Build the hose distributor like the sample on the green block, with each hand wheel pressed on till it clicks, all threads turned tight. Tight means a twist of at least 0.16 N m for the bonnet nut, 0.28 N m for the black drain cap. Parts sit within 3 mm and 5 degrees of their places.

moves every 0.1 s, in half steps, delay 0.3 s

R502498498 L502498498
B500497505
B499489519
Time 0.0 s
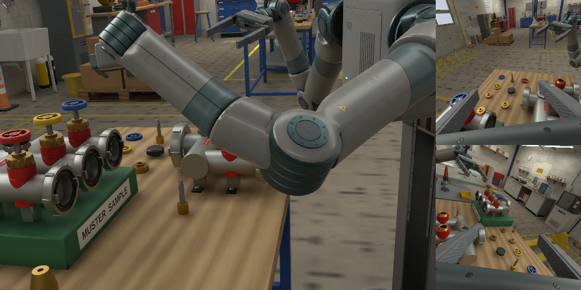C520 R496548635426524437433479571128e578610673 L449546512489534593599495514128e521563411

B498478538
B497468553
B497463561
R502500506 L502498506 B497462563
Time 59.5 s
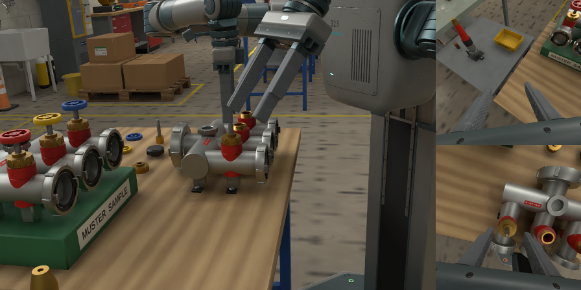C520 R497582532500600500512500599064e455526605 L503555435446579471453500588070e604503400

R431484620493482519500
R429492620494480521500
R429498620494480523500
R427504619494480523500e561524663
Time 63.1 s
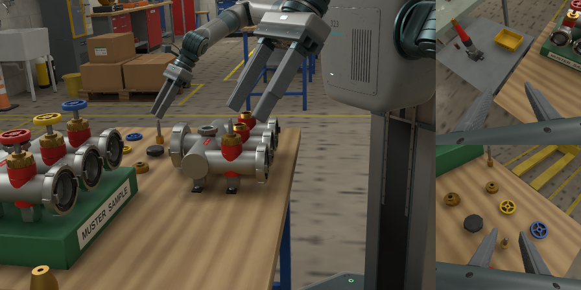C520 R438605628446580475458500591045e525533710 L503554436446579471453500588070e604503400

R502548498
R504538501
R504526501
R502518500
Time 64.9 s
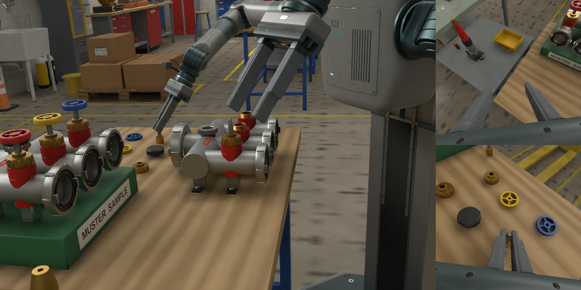C520 R437618627446580475458500591011e521534708 L503554436446579471453500588070e604503400

R504418501
R502436500
R502454500
R502474500
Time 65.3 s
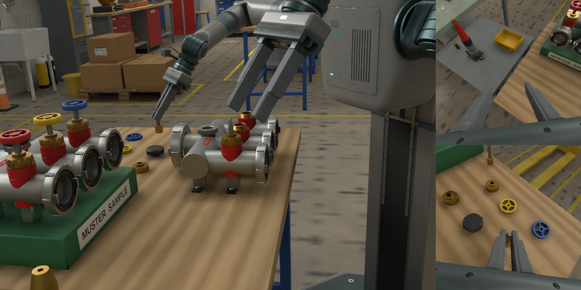C520 R437606627446580475458500591011e524533710 L503554436446579471453500588070e604503400

hold
hold
hold
R502496498
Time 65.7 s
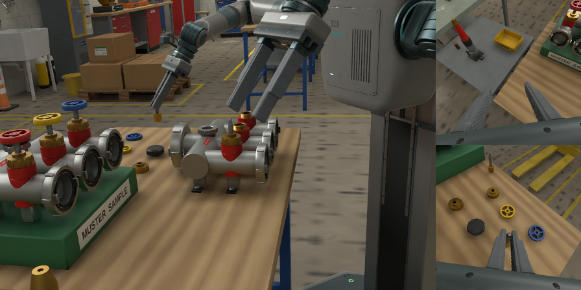C520 R437598627446580475458500591011e526532710 L503554436446579471453500588070e604503400

B496498501
B488494503
R504496501500500502500 B479489506
B471485508
B463481509
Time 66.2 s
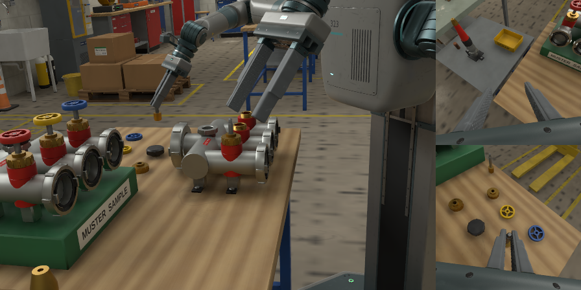C520 R437598627446580475458500591011e526532711 L503555436446579471453500588070e605503401

B456478511
B451474513
B446472515
B442469515
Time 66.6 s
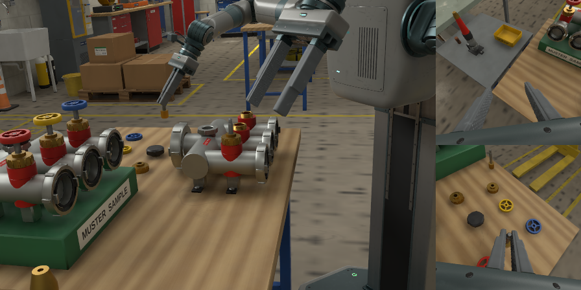C520 R444597634446580474456500590011e531532720 L513554444446579470451500587070e616503411

R502498502 B439468516
B438467516
B437467517
B438468516
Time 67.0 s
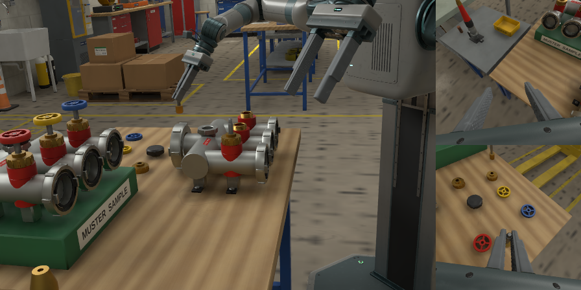C520 R456597648447580472453500588011e539532737 L533555461448579468448500585070e637503432

B440469516
B444470515
B448472514
B454476512
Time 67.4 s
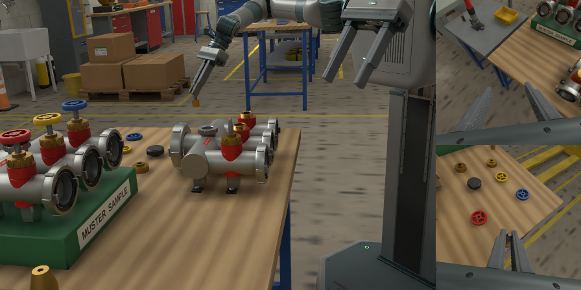C520 R469598665448580469448500586011e548532758 L556554483449579465444500583070e660503459

B460480510
B467483509
B474487507
B483491505
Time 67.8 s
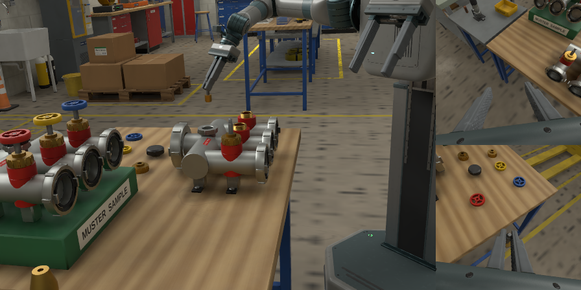C520 R480598681450580467445500583011e554532776 L573554502451579463440500580070e679503482

B492496502
B498497502
B500493505
B499485511
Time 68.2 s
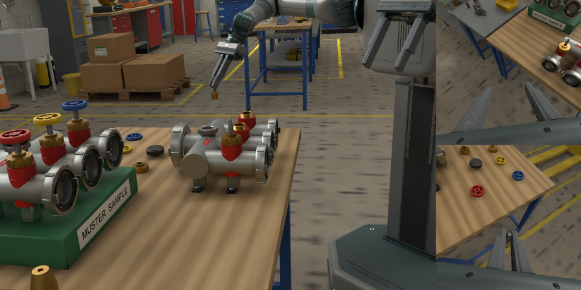C520 R485597688450580466443500582011e557532785 L583554511451579462439500579070e689503493

B497478517
B496471523
B496464528
B496458532
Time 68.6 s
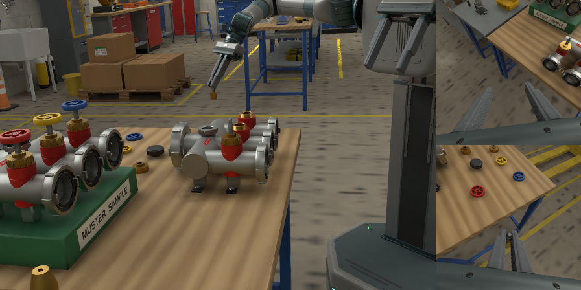C520 R483597687451580465442499581011e554532786 L583555511452579462437500578070e690503497

B496452536
B495447541
B495442545
B495438548
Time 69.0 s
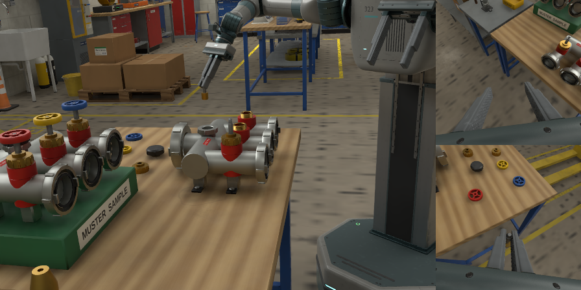C520 R474597686454580461436500576011e537532790 L588554519455579458431500573070e695503512

B495435550
B495432553
B495429555
B495427557
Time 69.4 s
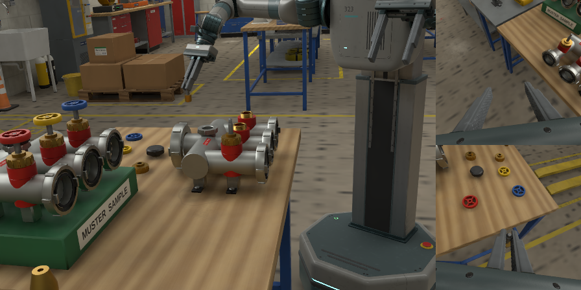C520 R458597682459580456426500568011e507532793 L593554531461579453423500563070e700503538

B494426557
B494426557
B494426557
B495427556
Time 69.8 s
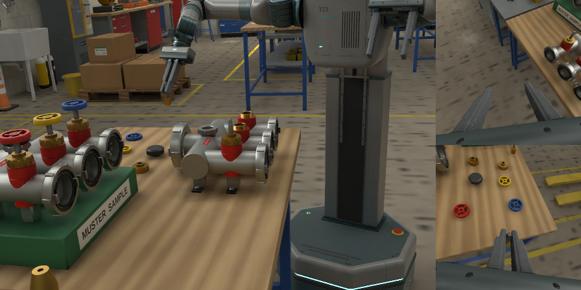C520 R439597674467580450416500555011e470532792 L596554547469579447413500550070e701503571

B495429555
B495432553
B495435551
B495439547
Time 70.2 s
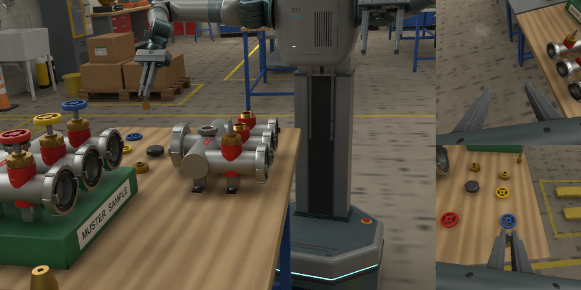C520 R421597663476580445408500540011e432532784 L598554564479579442406500535070e697503605

B495443544
B495448540
B496453536
B496459532
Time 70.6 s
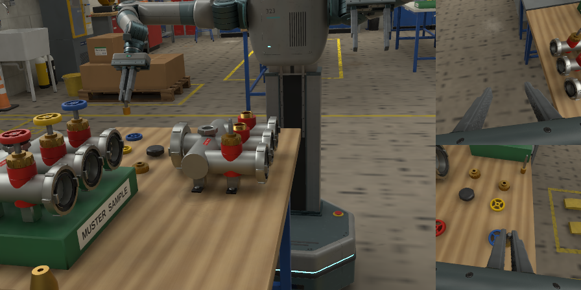C520 R407598650484580442403500526011e400532771 L596554579488579440402500520070e689503634

B497466527
B497473522
B498479516
B498486511
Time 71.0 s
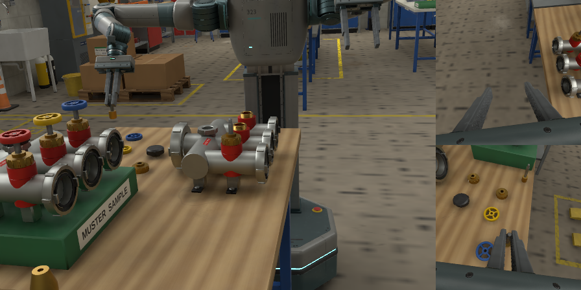C520 R398598640491580441401500515011e377532759 L594554589494579439400500509070e680503655

B499493505
hold
hold
hold
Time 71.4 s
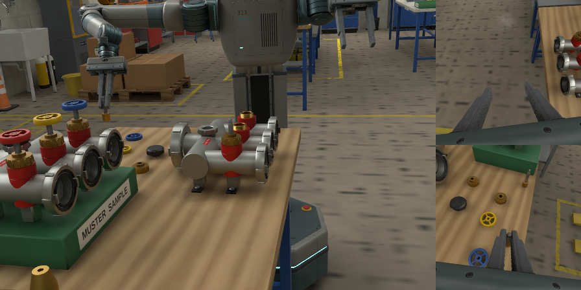C520 R395598634494580440400500510011e368532753 L593554594497579439400500504070e675503664

hold
hold
R518494496
R537490486
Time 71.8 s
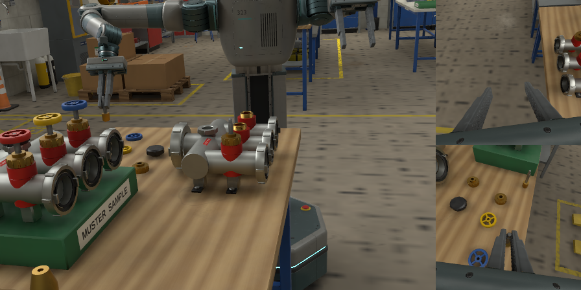C520 R395597634494580440400500510011e367532753 L593554594497579439400500504070e675503664

R569484472500498500500
R595480462500494500500
R614476455500490500500
R625474451502488499500
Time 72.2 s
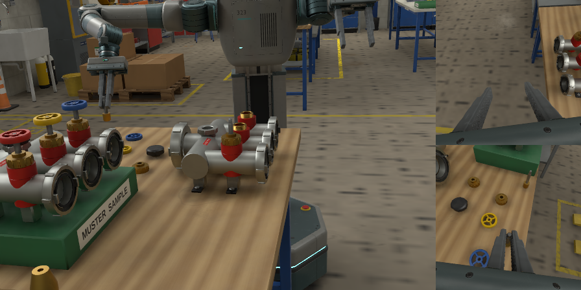C520 R396597633494580440400500510011e367532751 L593554594498579439400500504070e675503664

R629472450502484499500
R630470449502482499500
R630470449500482500500
R630470449500482500500e527512351
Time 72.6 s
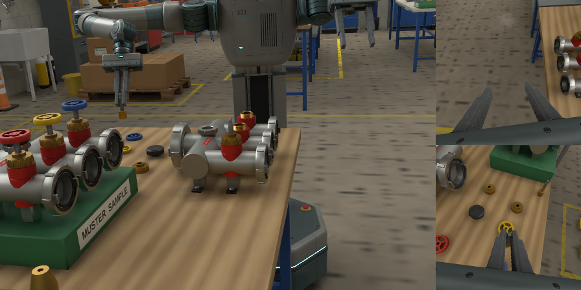C520 R413594626497580440400500505011e365535735 L593554594498579439400500504070e675503664

R630472449500482500500e535506353
R630470449500480500500
R630472449500480500500
R630470449500480500500
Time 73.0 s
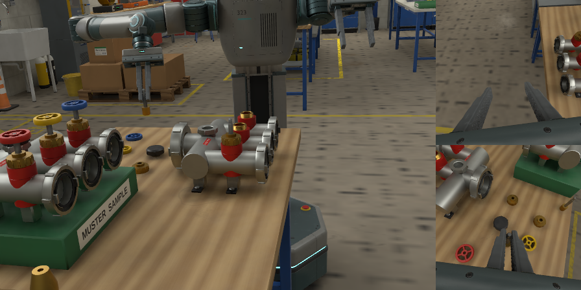C520 R435590617503581441400500496011e368539711 L593554594498579439400500504070e675503664

R630472449497482499500e568498368
R630472449497482499500e573494375
R630472449497482499500e580492378
R630474449497482499500e586494387
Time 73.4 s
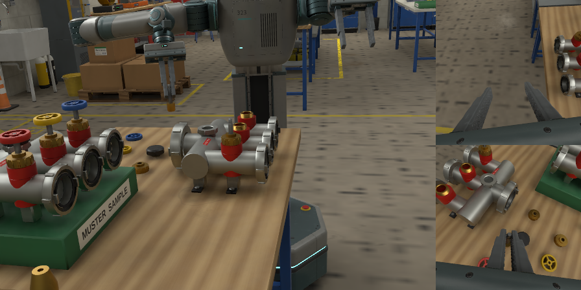C520 R456586608509581442401500484011e376540686 L593554594498579439400500504070e675503664

R630474449497482499500e590492392
R629474450497482499500
R625482451497484499500
R619482453497488499500
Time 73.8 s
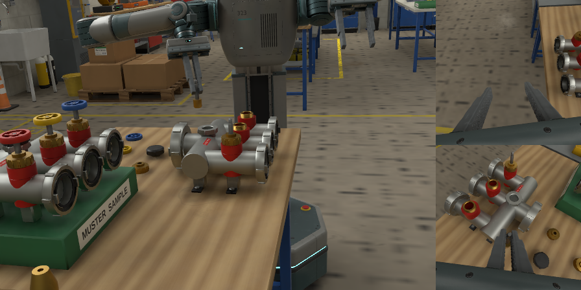C520 R478582599515581443403500474011e389539666 L593555594498579439400500504070e675504664

R604490459497492499500
R586496468
R558506478
R534512487e529506481
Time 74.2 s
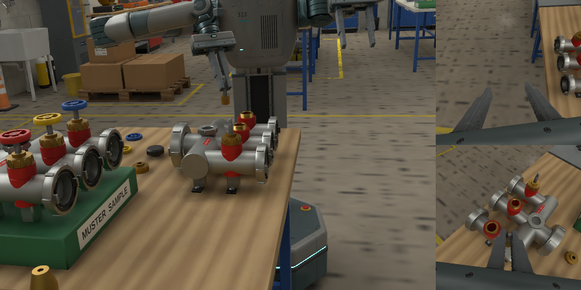C520 R499578590521580444406500465011e404537650 L593554594497579439400500504070e675504665

R514512497
hold
hold
hold
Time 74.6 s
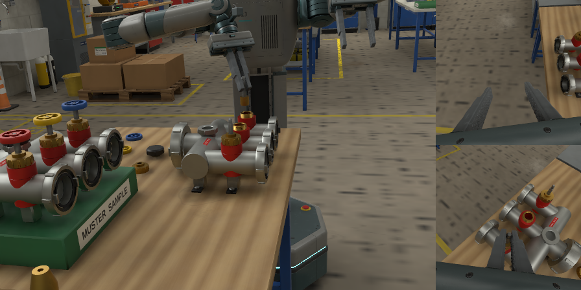C520 R511579585522580444407500464011e415538642 L593554594497579439400500504070e675504665

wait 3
R495496504
hold
hold
L499498503
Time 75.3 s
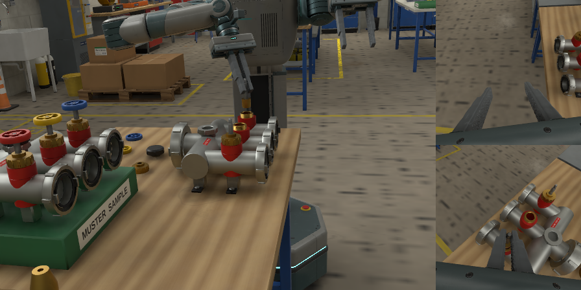C520 R512580585522580444407500464011e415538642 L593554594497579439400500504070e675503664

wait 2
R498506501
R499514498
R499522498
R500524500
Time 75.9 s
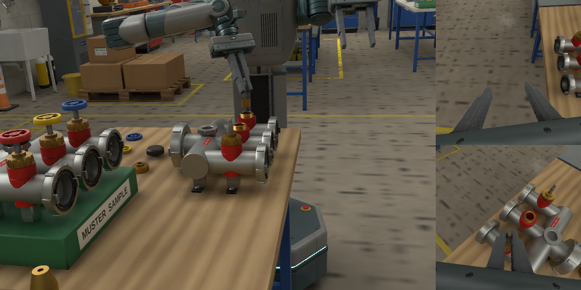C520 R512580585522580444407500464011e415538642 L593555594497579439400500504070e675503664

R499528503
R499534503
R497538503
R497540503
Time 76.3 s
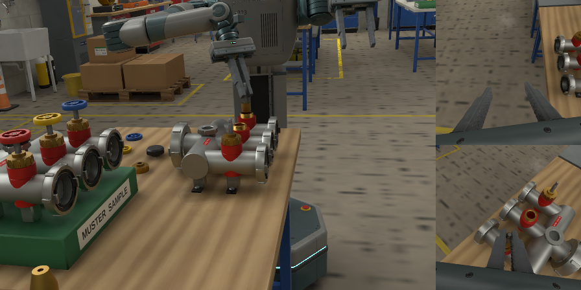C520 R512584585522580444407500464011e415540642 L593555594497579439400500504070e675503664

R499532503
R499522503
hold
hold
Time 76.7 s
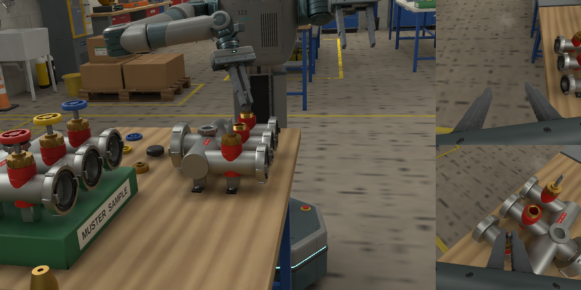C520 R512590585522580444407500464011e415545643 L593555594497579439400500504070e675503664

hold
hold
R499498503500500500530
hold
hold
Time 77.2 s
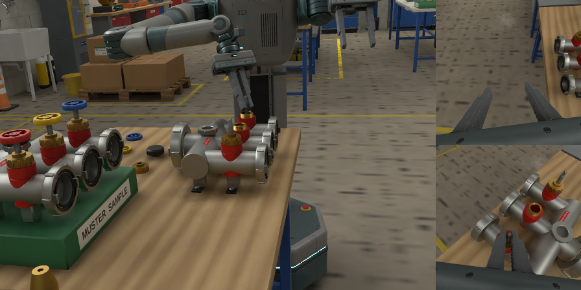C520 R512593585522580444407500464011e415547643 L593555594497579439400500504070e675503664

hold
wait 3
R498480501
R496458501
R492426501e497452499
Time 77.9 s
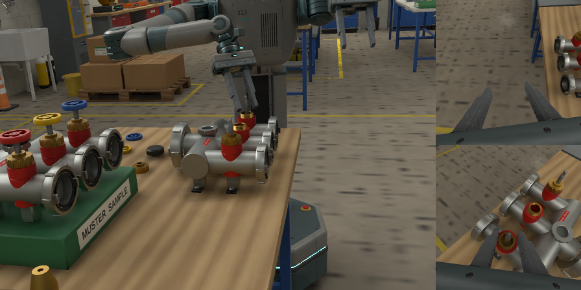C520 R512593585522580444407500464041e415547643 L593555594497579439400500504070e675503664

R481408501500500500504e490438502 Le499502496
R449406496501504502500
R416422493503508501500
R384442488503516501500
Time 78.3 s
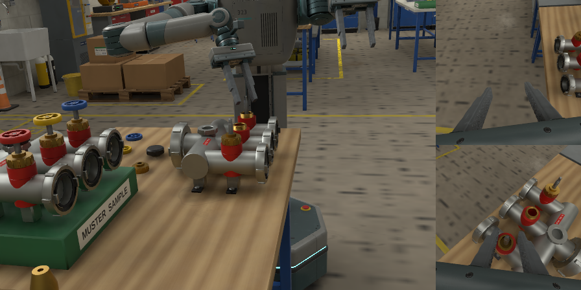C520 R511585585522580444407500464042e415544643 L593554594497579439400500504070e675503664

R364466485503520501500
R353486484503526501500e429494561
R351500483503530501500e432496564
R351508483503532501500
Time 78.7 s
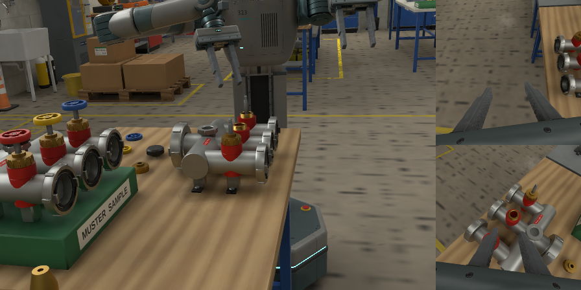C520 R497573583518580444405500469045e408535647 L593555594497579439400500504070e675503664

R351514483501532504500
R353518483500532504500
R353522483499532503500
R353528483499534503500e455514557
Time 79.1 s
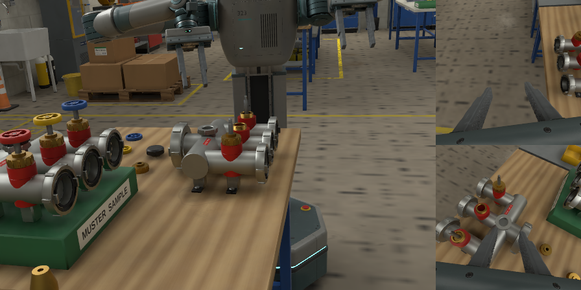C520 R473573580509581443401500485045e395534658 L593555594497579439400500504070e675504664

R353528484496534501500e459510556
R353532484495532504500
R356536486494532502500
R355536484494532502500
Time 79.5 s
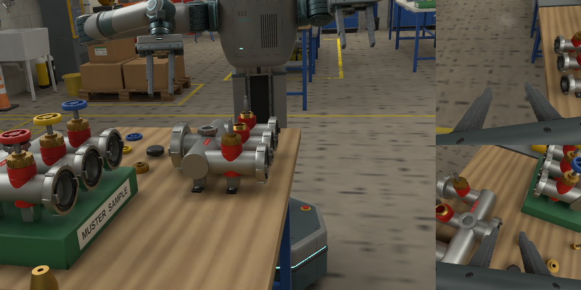C520 R448577576497581442400499504045e387536668 L593554594497579439400500504070e675504665

R357536483493532503500
R358540485493532503500
R358542485491532504500e483518534
R360544486490530502500e484514532
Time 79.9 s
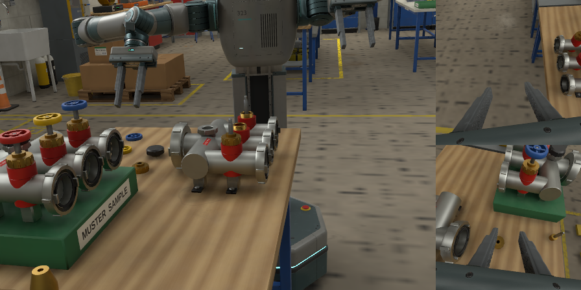C520 R424583573485580441403498522045e381539677 L593554594497579439400500504070e675504664

R360546486488530502500
R365548487490524502500
R371550486491520504500
R387550489494514502500
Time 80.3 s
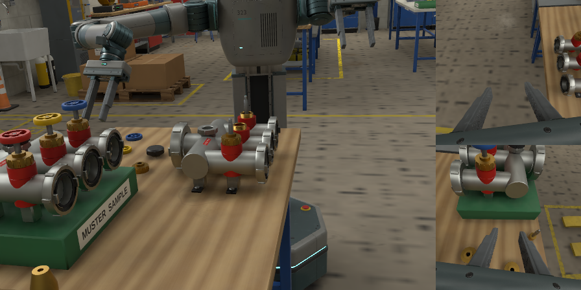C520 R400591570474577441408499539045e377542684 L593554594497579439400500504070e675503664

R407548490494510502500
R436540494
R461532498
R481518501
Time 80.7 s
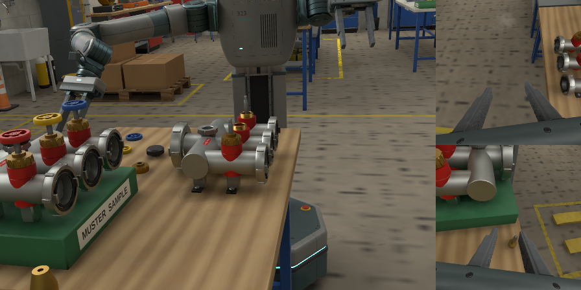C520 R379600568467574441413500549045e375545688 L593554594497579439400500504070e675504664

hold
hold
hold
hold
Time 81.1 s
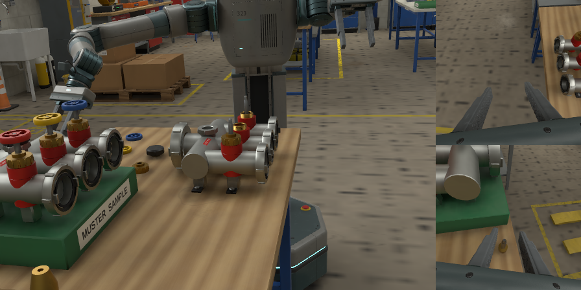C520 R372605567466573441414500551045e375548689 L593554594497579439400500504070e675504664

hold
R504498500
hold
R504498500
hold
R503496501
hold
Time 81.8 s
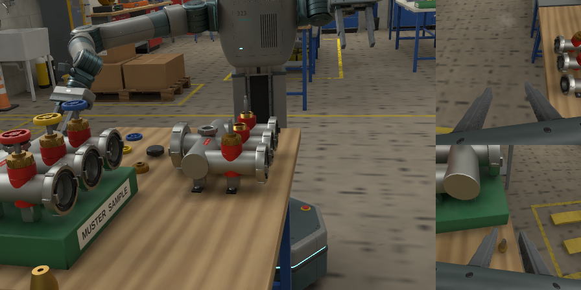C520 R372605567465573441414500551045e375548689 L593554594497579439400500504070e675504664

hold
R504512499
R507526495
R507544497
R506550498e508514488
R503546501
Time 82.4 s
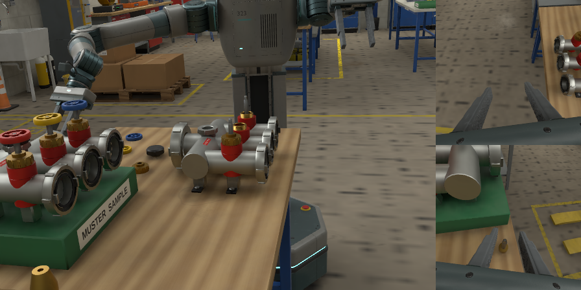C520 R372606567465573441414500551045e375548689 L593554594497579439400500504070e675504664

R503536501
R501526502
R501518502
hold
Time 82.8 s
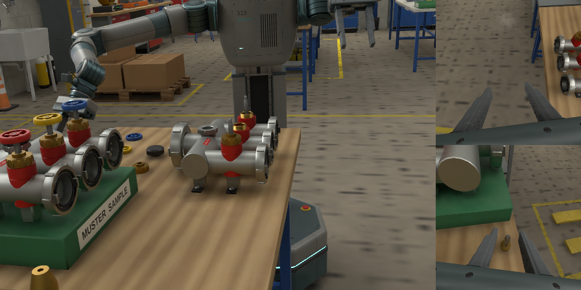C520 R373614566465573441414500551045e376550687 L593554594497579439400500504070e675503664

hold
hold
R503498501500500500460
R503498501500500500460
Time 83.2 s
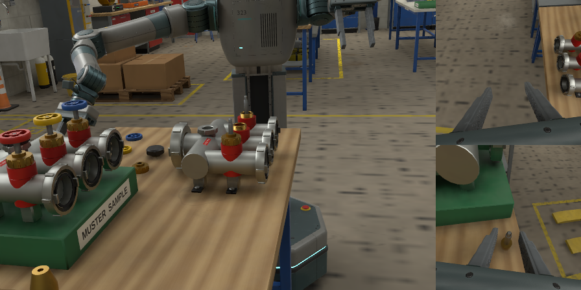C520 R373618566465573441414500551045e377552687 L593554594497579439400500504070e675503664

R501498502500500500464
hold
hold
hold
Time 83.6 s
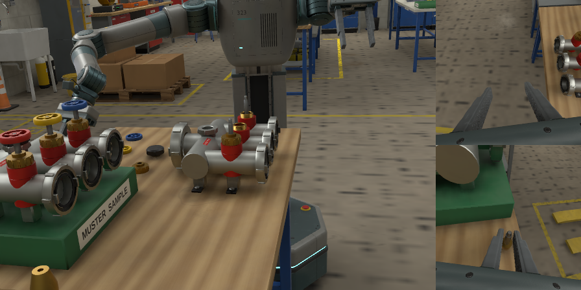C520 R373618566465573441414500551011e377552687 L593554594497579439400500504070e675503664

hold
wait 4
R501478504
R505458502
R528428500500498500500
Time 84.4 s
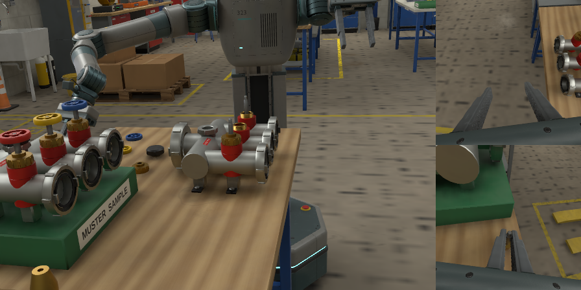C520 R373618566466573441414500551010e377552687 L593554594497579439400500504070e675503664

R557412498502496499500
R590408494502490499500
R610414493504486499500
R625426492504480499500e515472465
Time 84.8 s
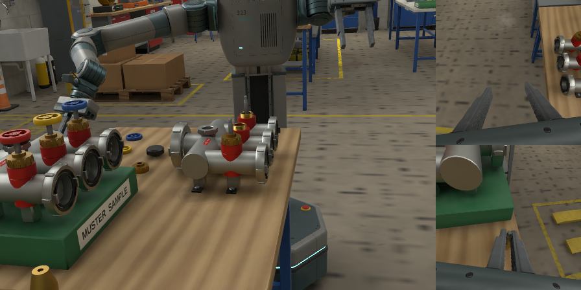C520 R375611566466573441414500550010e376550687 L593554594498579439400500504070e675503664

R631434491504476499500
R636440492504474499500
R638444493504474499500
R640448492504472499500
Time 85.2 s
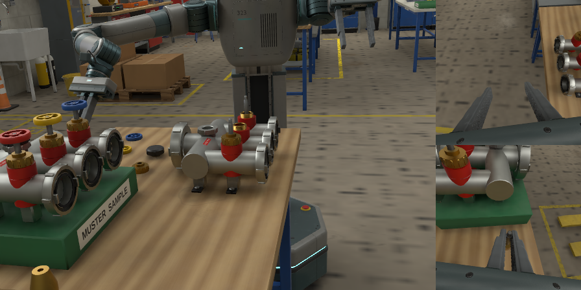C520 R393598564471575440410500543010e378546684 L593555594498579439400500504070e675503664

R642452492502472499500
R642456492501472497500e535484446
R642458492501472497500e537484445
R643460494499472498500e544486441
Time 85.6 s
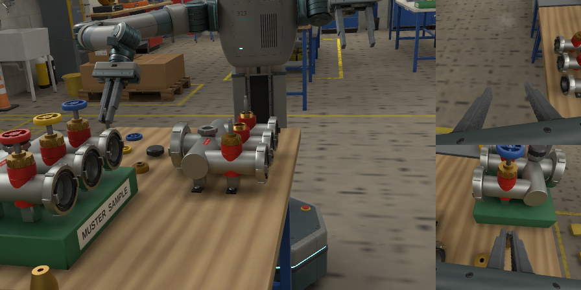C520 R416589563481576438404499528010e381543677 L593554594497579439400500504070e675504664

R645464493500472500500e549488437
R647466492497472499500e552492438
R647468492497472499500e555488437
R645470493497472499500
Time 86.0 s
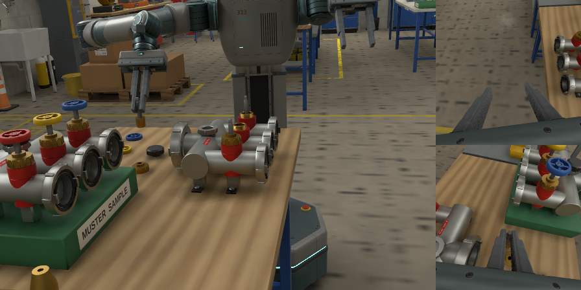C520 R439582561492577436401500513010e387540668 L593555594498579439400500504070e675503664

R645472493496472500500
R647474492496474500500
R647478492494476500500
R645486493496478500500e576500440
